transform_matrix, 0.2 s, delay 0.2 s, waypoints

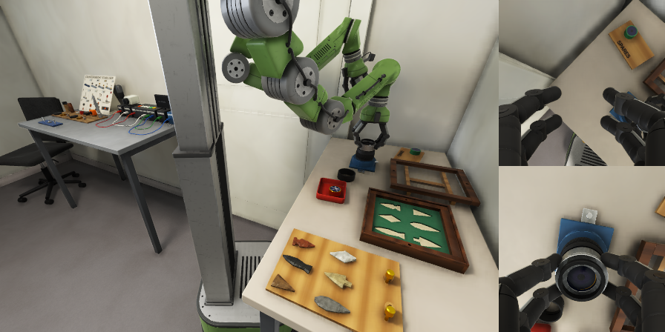R 497 103 92, -1 0 -100, 97 -25 -1, 40, tips 19 -28 146, 18 28 146, -18 28 146, -18 -28 146. L 498 269 241, 36 10 -93, 27 -96 0, 45, tips 18 31 146, 18 -31 146, -18 -31 147, -18 31 147. Base. Camera 78 -710 459, -5 87 -49, 100 3 -4
right matrix: 0.252 0.968 -0.012 0.497 0.968 -0.252 0.000 0.103 -0.002 -0.011 -1.000 0.092; gripper: 0.040; thumb: 0.019 -0.028 0.146; index: 0.018 0.028 0.146; middle: -0.018 0.028 0.146; ring: -0.018 -0.028 0.146
left matrix: 0.896 0.267 0.355 0.498 0.248 -0.964 0.099 0.269 0.369 -0.001 -0.930 0.241; gripper: 0.045; thumb: 0.018 0.031 0.146; index: 0.018 -0.031 0.146; middle: -0.018 -0.031 0.147; ring: -0.018 0.031 0.147
base: 0.000 0.000 0.000

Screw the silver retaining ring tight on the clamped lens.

right matrix: 0.214 0.977 -0.012 0.496 0.977 -0.214 0.000 0.103 -0.003 -0.012 -1.000 0.092; gripper: 0.043; thumb: 0.019 -0.030 0.146; index: 0.018 0.029 0.146; middle: -0.018 0.029 0.146; ring: -0.018 -0.029 0.146
left matrix: 0.895 0.262 0.361 0.497 0.244 -0.965 0.097 0.269 0.373 0.001 -0.928 0.241; middle: -0.018 -0.030 0.146; ring: -0.018 0.030 0.146
